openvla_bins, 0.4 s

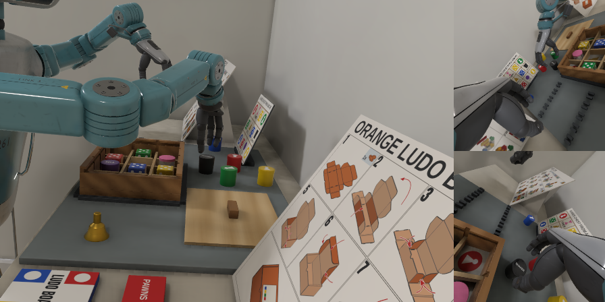R -50 -17 1041, -11 96 26, 31 -22 93, 61, tips 15 8 124, 21 85 125, 4 85 125. L -212 -186 1217, -11 96 25, -96 -17 23, 43, tips 15 -18 124, 21 -76 125, 4 -76 125. Base. Camera 347, 10 -96 -26

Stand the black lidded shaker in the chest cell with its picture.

128 137 130 128 128 128 128 128 137 128 128 120 127 128 122 128 128 128 128 128 128 128 114 128 128 128 128 128 128 128 128 128 128 128 128
